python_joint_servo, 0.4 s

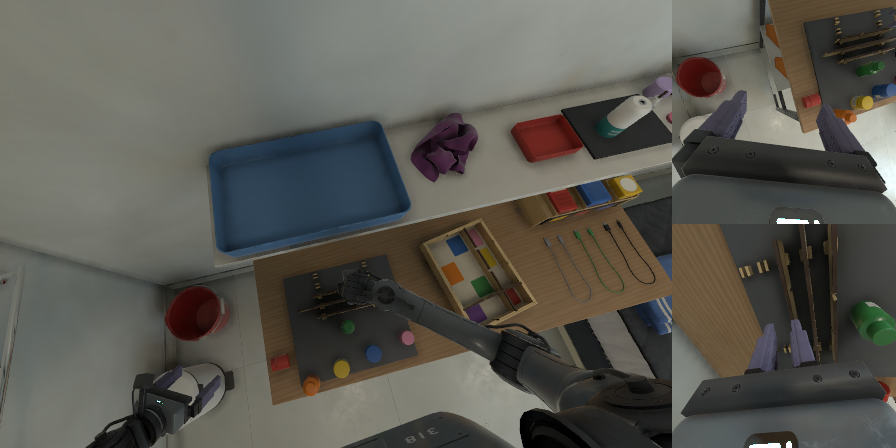R joints 0 21 -46 91 -13 -69 -22, 337 -103 125, 19 -3 -98, -97 11 -20, 21. L joints -37 95 -41 129 13 -17 -117, 213 335 281, 38 -32 -87, -48 -87 11, 94. Torso joints 709. Base. Head -17 69. Camera 214 -16 1037, 35 -11 -93, -29 -96 0
right.servo_j([-0.005, 0.360, -0.806, 1.595, -0.220, -1.208, -0.389])
right.gripper.move(0.021)
left.servo_j([-0.648, 1.656, -0.715, 2.245, 0.229, -0.289, -2.045])
left.gripper.move(0.094)
torso.move(0.709)
base.move(0.000, 0.000, 0.000)
head.move(-0.297, 1.200)

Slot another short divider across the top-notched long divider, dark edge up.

right.servo_j([0.050, 0.328, -0.870, 1.501, -0.204, -1.153, -0.414])
left.servo_j([-0.648, 1.657, -0.715, 2.245, 0.228, -0.287, -2.043])
head.move(-0.295, 1.200)
